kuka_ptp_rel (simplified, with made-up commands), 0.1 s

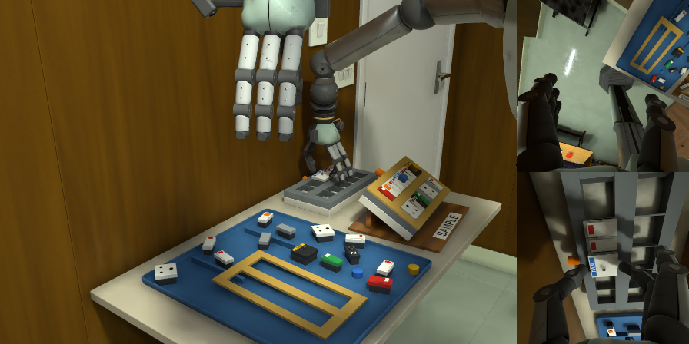R joints 84 61 -121 61 -57 14 -62, 502 -592 68, 0 1 -100, -92 39 1, 46, tips 0 -32 145, 23 80 144, 0 32 146, -23 80 144. L joints -26 136 50 124 -74 40 -110, 419 245 456, 0 0 -100, 0 -100 0, 126, tips 0 76 145, 23 -74 147, 0 -74 147, -23 -74 147. Torso joints 892. Base. Camera 279 813 598, 27 -90 -35, -96 -28 -2

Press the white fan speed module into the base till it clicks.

R: PTP_REL {A1 0.26, A2 0.19, A3 0.03, A4 0.21, A5 -0.25, A6 -0.09, A7 -0.08}
R: GRIP(48.2)
R: SET_index({index_x 0.0, index_y 7.2, index_z -4.1})
R: SET_ring({ring_x 0.0, ring_y 7.2, ring_z -4.1})
